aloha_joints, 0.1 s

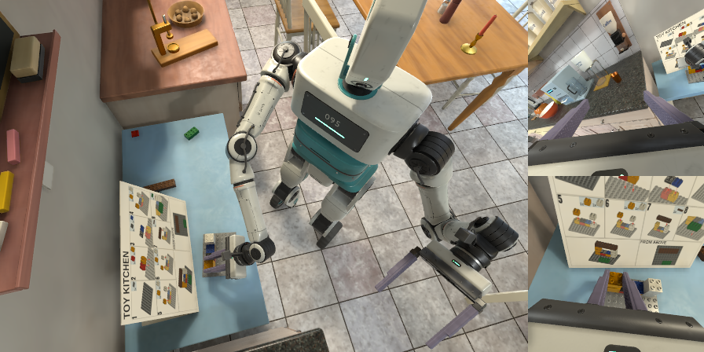R joints 74 -11 -114 47 -131 82 118, 619 -60 77, 52 -49 -70, -68 -73 0, 30. L joints -5 33 60 144 -107 89 -30, 397 406 406, 92 -13 -37, -30 -85 -43, 128. Torso joints 392. Base. Camera 626 170 1078, -35 -29 -89, -68 73 3
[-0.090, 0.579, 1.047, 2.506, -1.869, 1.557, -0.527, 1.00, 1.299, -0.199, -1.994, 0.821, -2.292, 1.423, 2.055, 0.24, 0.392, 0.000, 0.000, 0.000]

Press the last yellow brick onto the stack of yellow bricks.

[-0.090, 0.578, 1.047, 2.506, -1.869, 1.556, -0.529, 1.00, 1.300, -0.198, -1.992, 0.822, -2.291, 1.424, 2.054, 0.16, 0.393, 0.000, 0.000, 0.000]
